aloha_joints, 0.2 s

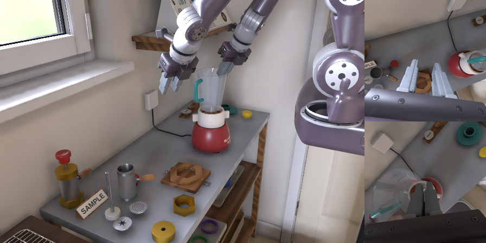R joints -27 6 23 121 110 -24 127, 430 -101 274, 49 -19 -85, -56 -82 -13, 8. L joints 6 3 33 104 56 21 96, 497 169 293, 47 -25 -84, -48 -88 0, 30. Torso joints 735. Base. Camera 63 918 575, 42 -81 -41, -89 -46 -2
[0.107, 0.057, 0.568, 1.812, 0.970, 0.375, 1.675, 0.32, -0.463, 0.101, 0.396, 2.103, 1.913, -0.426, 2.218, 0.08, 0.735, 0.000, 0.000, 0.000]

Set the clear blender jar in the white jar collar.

[0.108, 0.060, 0.568, 1.809, 0.970, 0.376, 1.675, 0.32, -0.466, 0.097, 0.453, 2.081, 1.845, -0.412, 2.297, 0.01, 0.735, 0.000, 0.000, 0.000]
